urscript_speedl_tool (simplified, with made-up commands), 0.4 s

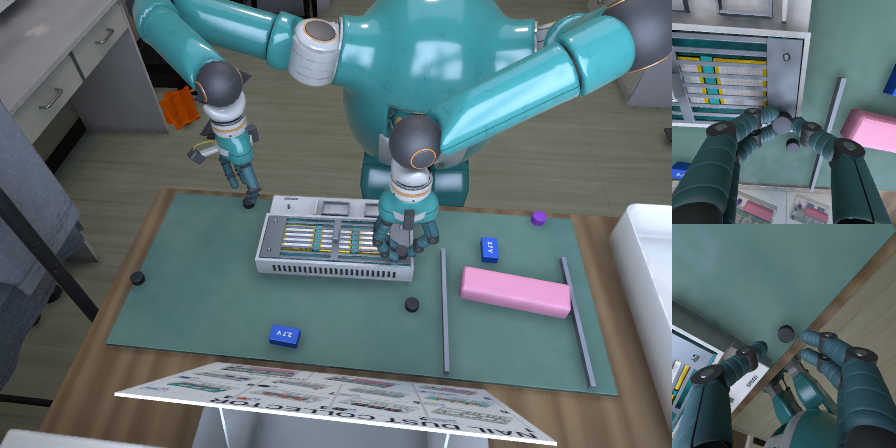R -201 658 662, 0 100 0, -56 0 83, 36, tips 0 -27 146, 12 26 146, -12 26 146. L 92 646 493, 0 100 0, 100 0 -9, 12, tips 0 15 145, 12 -13 146, -12 -14 146. Base. Camera 1519, -3 76 65, 100 3 0

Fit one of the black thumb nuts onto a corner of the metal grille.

right: speedl(in_tool([0.000, 0.000, 0.000, 0.00, 0.00, 0.00]), a=5)
right: rq_move(181)
right: set_thumb([0.000, 0.000, 0.000])
right: set_index([0.000, 0.000, 0.000])
right: set_middle([0.000, 0.000, 0.000])
left: speedl(in_tool([-0.001, 0.000, 0.006, 0.00, 0.00, 0.00]), a=5)
left: rq_move(255)
left: set_thumb([0.000, 0.000, 0.000])
left: set_index([0.000, 0.000, 0.000])
left: set_middle([0.000, 0.000, 0.000])
set_base([0.000, 0.000, 0.000])
